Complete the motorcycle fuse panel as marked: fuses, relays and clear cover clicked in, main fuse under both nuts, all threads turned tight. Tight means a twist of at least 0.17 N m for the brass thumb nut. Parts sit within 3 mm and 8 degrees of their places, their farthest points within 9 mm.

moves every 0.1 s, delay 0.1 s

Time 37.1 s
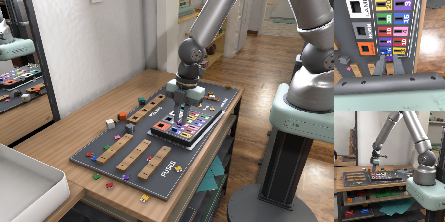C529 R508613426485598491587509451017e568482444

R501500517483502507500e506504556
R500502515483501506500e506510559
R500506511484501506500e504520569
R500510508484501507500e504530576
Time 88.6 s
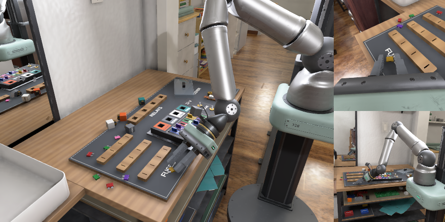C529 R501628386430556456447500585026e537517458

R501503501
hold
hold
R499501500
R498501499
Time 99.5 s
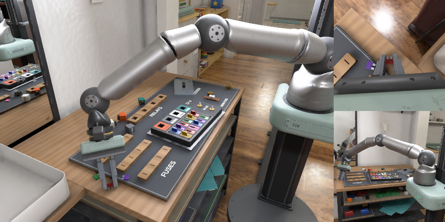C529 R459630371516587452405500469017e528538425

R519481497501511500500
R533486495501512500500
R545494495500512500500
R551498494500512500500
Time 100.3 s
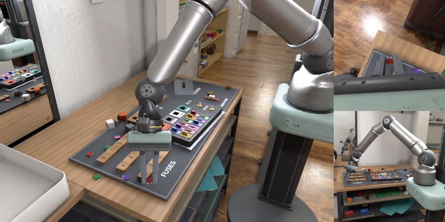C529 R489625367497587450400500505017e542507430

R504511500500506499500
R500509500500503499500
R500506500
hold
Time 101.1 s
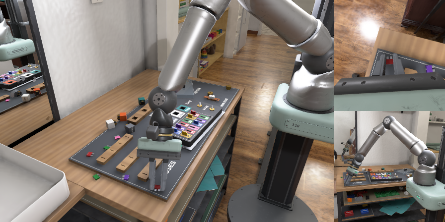C529 R491629367494586450401501513026e541509430

hold
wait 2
R500499500496500501500
R500497500491500501500
R500496502486500502500
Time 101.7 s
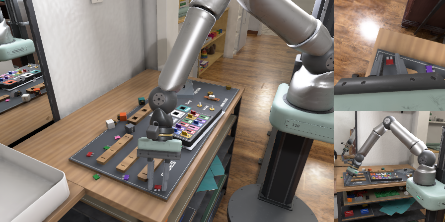C529 R491629367493584447401500513026e539510437

R501496502483500502500
R501497505482501502500
R500498505482501502500
R500499505484500502500
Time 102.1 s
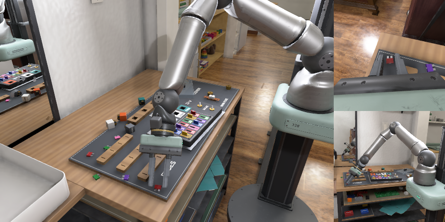C529 R491628368490568428401500514026e535525464

R500500503487500502500
R500500501492500501500
hold
R500500500500500500500
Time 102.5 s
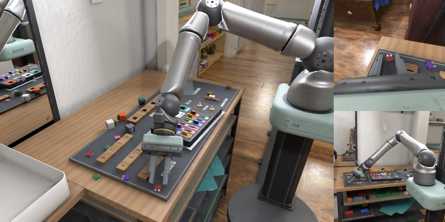C529 R491627369489556418401500514026e535536476

hold
hold
R501503500
R501505500
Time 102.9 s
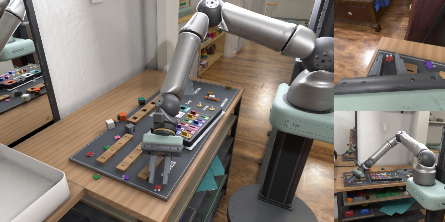C529 R491628369489556418401500514026e534536476

hold
hold
R500502500500500500474
hold
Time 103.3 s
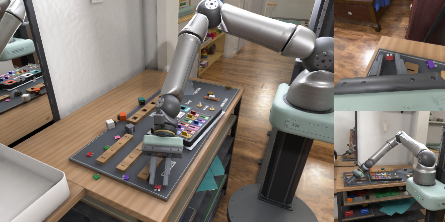C529 R491628369488556418401500514026e534537476

hold
hold
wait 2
R500495500505500498500
R500488501510501495500
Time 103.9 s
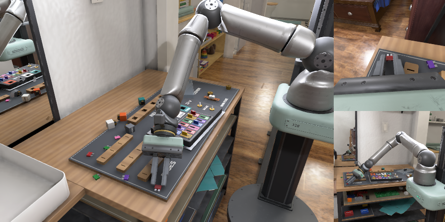C529 R491628369489556418401501514017e534533474

R502478504513501493500
R503473510516502492500
R505471517517502492500e528438447
R507473524517502492500e531450455
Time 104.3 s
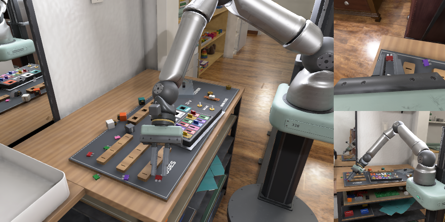C529 R492618372494573432402508517017e543506452

R508480532517503491500e529462463
R510486535518503491500e525472470
R511493538518502492500e520480475
R511497539518502492500
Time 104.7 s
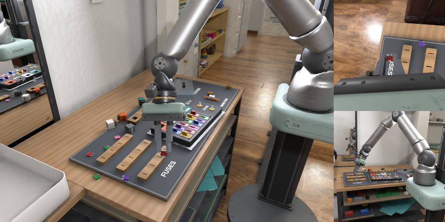C529 R496610387502588453404515525017e554493438

R511500538518503492500
R511501538518503493500
R511501538518503493500
R511501538518503493500
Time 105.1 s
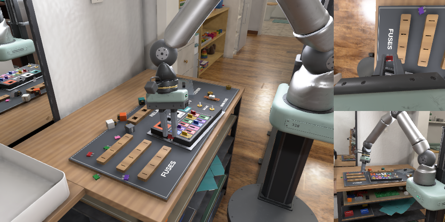C529 R502610405512597480408518535017e558489430

R511501538519503494500
R511501538519503494500
R511502538518503494500e499503489
R510503537518503494500e497505489
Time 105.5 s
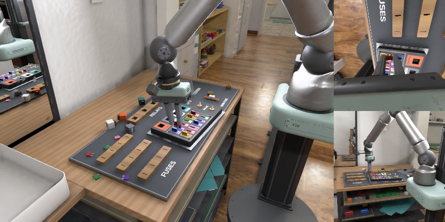C529 R506610420519598503411516543017e559489424

R510504533519503495500e495508485
R508507527519503495500
R506514520519503495500
R503518513518502496500
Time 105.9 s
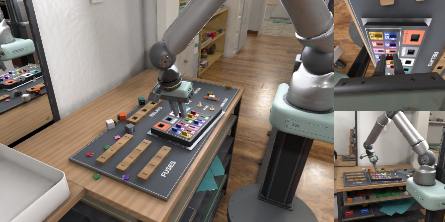C529 R510612434528592529415510551017e556495416

R502517506514502497500
R501512502510501499500
R500506500
R500502500501500500500
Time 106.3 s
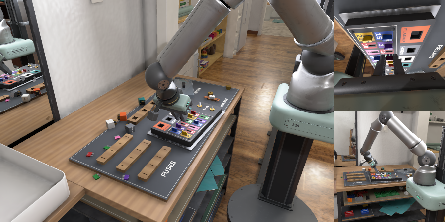C529 R511618436532583545416502554017e552502409

hold
hold
hold
hold
R501503499
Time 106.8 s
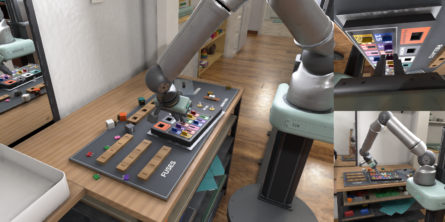C529 R510618436532583545416502554017e552502409

R501505499
R501505500
R500505500
R500507500
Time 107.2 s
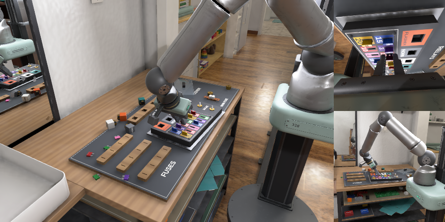C529 R511620436532583545416502554017e551503408

R500509500
R500512500
R500514500499500500500
hold
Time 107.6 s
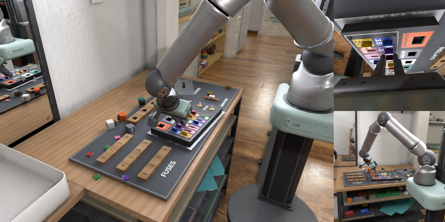C529 R511622436533582546416503555017e550505407

hold
R501505500
R501501500
R501500500
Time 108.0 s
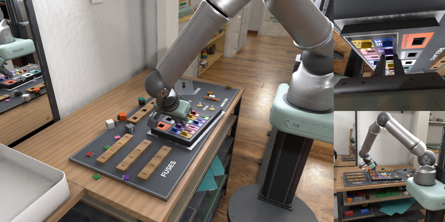C529 R511622436532583546416503554017e551504407

hold
hold
R501499499500500500510
R501499499500500500509
hold
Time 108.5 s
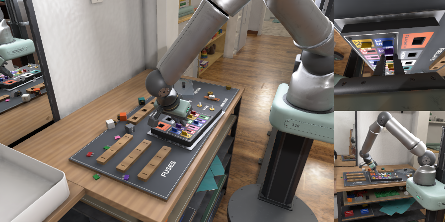C529 R511621436532583545416502554026e551504407

hold
hold
hold
R499493500
R499486500
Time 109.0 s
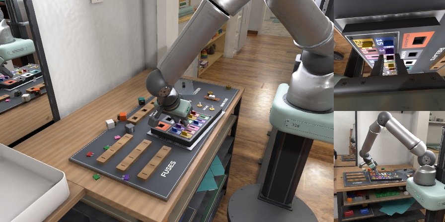C529 R511621436532583545416503554026e552503408

R500483500
R501485500499497498500
R500491501493481489500e501493514
R500497501486464480500e496495521
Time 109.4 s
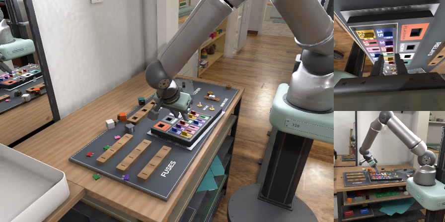C529 R511614436532583545410511543026e554499411

R500500501483457476500
R500500499483455475500
R500500500483455475500
R500500500483455476500e495498521
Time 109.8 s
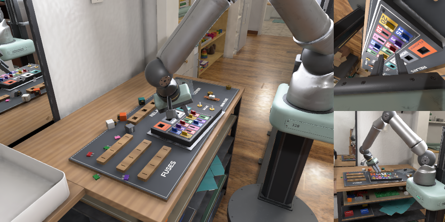C529 R511614436532583545412544481026e552498419

R500500500482455476500
R500500500483456475500
R500500500483456475500
R500501500483455476500
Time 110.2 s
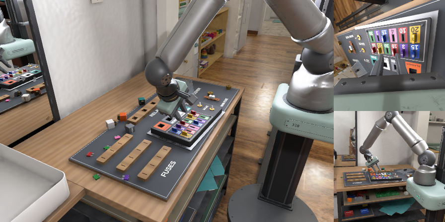C529 R511614436532583545467555423026e550498428

R500500501483455476500e495502520
R500500500483455475500
R500501500482455475500
R501500499483455475500
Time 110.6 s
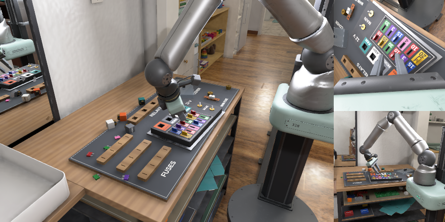C529 R511614436532583545544529415026e548499436

R500500500483455476500
R500500500483455476500e495506520
R500500500483455475500
R500501501483455475500
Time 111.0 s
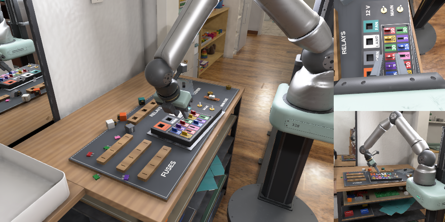C529 R511614436532583545592485463026e546501444

R500501500482455476500
R500500500482455475500
R500500500483455475500e495510519
R500499499484458478500
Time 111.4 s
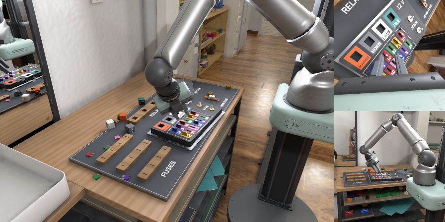C529 R511614436533583545579450536026e544505452

R497494496489471491500
R494489491493485504500
R490486485494491510500
R485487479493491512500
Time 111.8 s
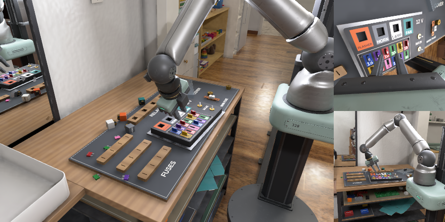C529 R509611433522588543554452569026e548500454

R480492473494490513500e508490495
R479497469495490514500e503495492
R477500467495490514500
R477499467495490514500
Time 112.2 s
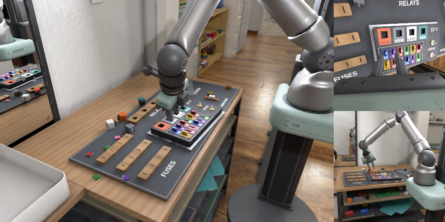C529 R499608419494593536550472582026e550497450

R477500468496490513500
R478500468497490514500
R477500468497490514500e498501484
R477500468497490514500e496503485
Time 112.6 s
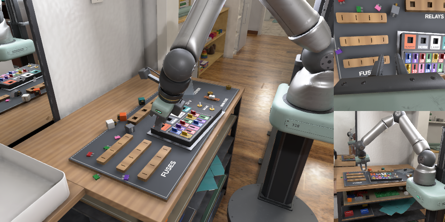C529 R490607406473592529542484589026e550497443

R477501468498490515500e496504482
R478502467499490515500e495506479
R478505467499491515500e493509478
R477508469499491515500e491513477
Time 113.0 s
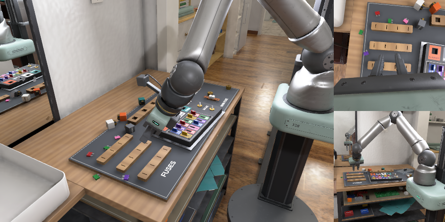C529 R479608392449584521530494595026e547500434

R480515472500491515500e489518477
R483521477501492516500e486523478
R487524483501492516500e485525481
R492524489501492516500e485526485
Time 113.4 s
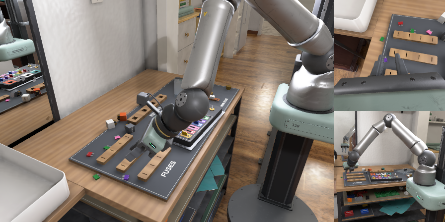C529 R471616380429569514518499598026e541509424

R497519495501494513500
R499513498501496508500
R500506500501498504500
hold
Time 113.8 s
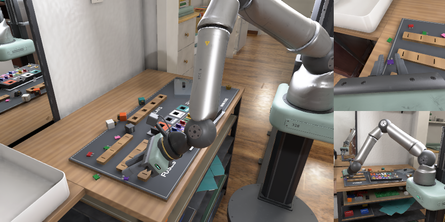C529 R469623378418557509510500599026e538516421

hold
hold
R500504501
R500508501
R499510500
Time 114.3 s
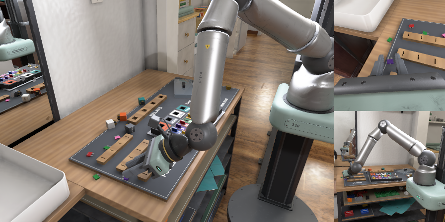C529 R469624378418556509510500599026e537517421

R500510500
R500508500
R500505500
R500503500
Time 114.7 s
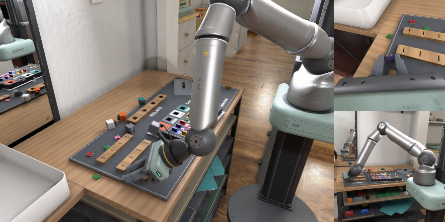C529 R469628378418556509510500599026e536520420

hold
hold
R500501501500500500474
hold
hold
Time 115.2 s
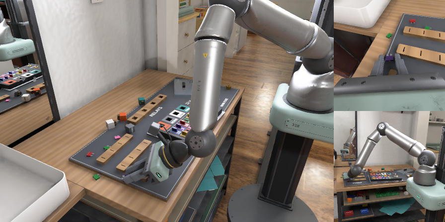C529 R469628378418556509510500599017e536520420

R500501500
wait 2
Re502499495
Re509492482
Re515489471
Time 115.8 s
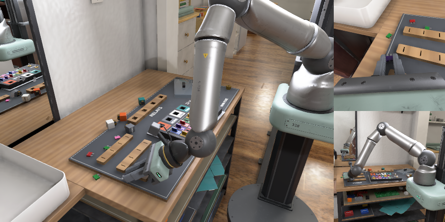C529 R469628378418556509510500599017e537519416

Re518489468
Re519491468
Re519493469
Re519496469
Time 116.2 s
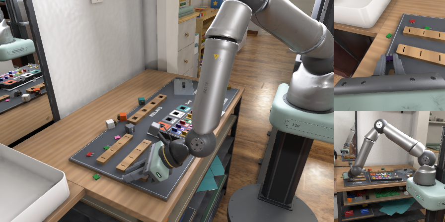C529 R469628378418556509510500599017e545515402

Re519498470
Re519500471
Re520502471
R500499500499501499500e519501475
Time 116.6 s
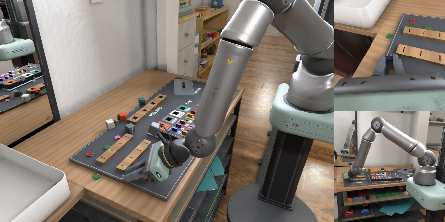C529 R469628378418556509510500599017e554514389

R500493500498504497500e515495487
R501484501496508496500e513487498
R503476503493512494500
R506472506492514493500
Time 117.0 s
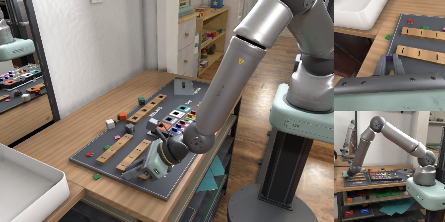C529 R470624379421560513519504598017e560509387

R510471510491515493500
R513475514491515494500
R516481519491515494500
R518488521490515495500
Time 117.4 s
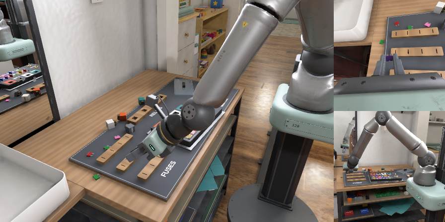C529 R474612384432570520541514590017e566498393

R518493522490515495500
R518497522490515495500
R518500522489515496500
R519500521489514497500
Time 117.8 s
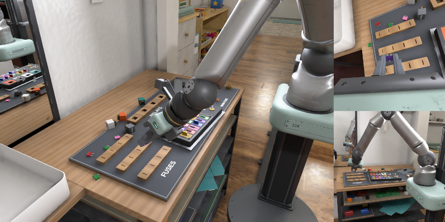C529 R483609393442578523562524575017e569491401

R518500521489514497500
R518500522489514497500
R518500522488514497500
R518500521488514497500
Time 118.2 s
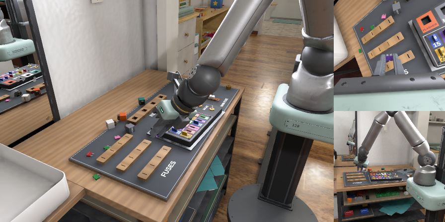C529 R491609403450584520577533554017e572486409

R518501521487513497500
R519501521487513497500
R519500522487513497500
R518500521487513497500
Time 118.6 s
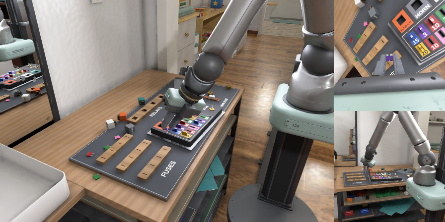C529 R500609414458590511588538527017e575481418

R518500521487512497500
R519500521487512497500
R519501521487511496500
R518501520487510496500
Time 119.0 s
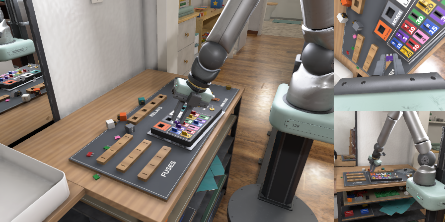C529 R509609423463593500593537502017e577477432

R515501519487510497500
R514501517489509497500
R514501517489508497500e506500540
R514500516489508497500e507502542
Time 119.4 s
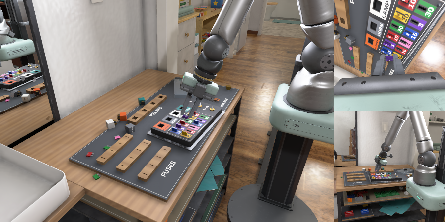C529 R515609429466593490593532485017e579477451

R513500516489508497500e509504545
R513501517489507496500e511507549
R514501517488508496500
R515502518487509496500
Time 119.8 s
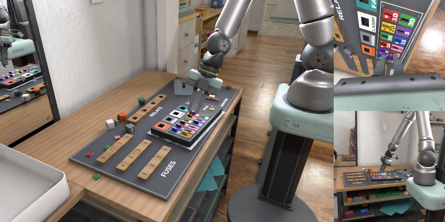C529 R521609437469592478592524469017e585479471

R514505517486509496500
R512509515485509495500
R509515512484509495500
R506519507486508495500
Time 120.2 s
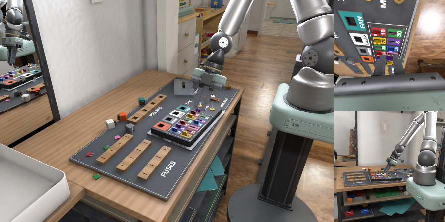C529 R527613444471587460587507451017e591491496

R503517503489506495500
R501512501493503497500
R500506501497501499500
hold
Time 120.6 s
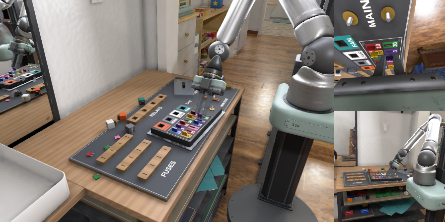C529 R528619445472583451584497446017e591501507

hold
R500501500
R500503500
R500504500
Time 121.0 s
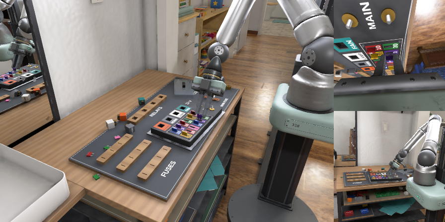C529 R528619445472583451584497446017e591501507

R500505500
R500506500
R500508500
R500510500
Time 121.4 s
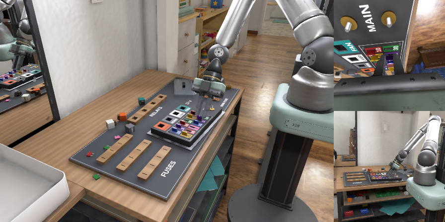C529 R528621445472582451584497446017e590503508

R500512500
R500510500
R500509500
R500504500
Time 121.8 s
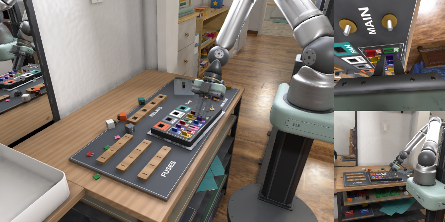C529 R528622445471581450584497446017e590504510

R500500500
R500499500
hold
hold
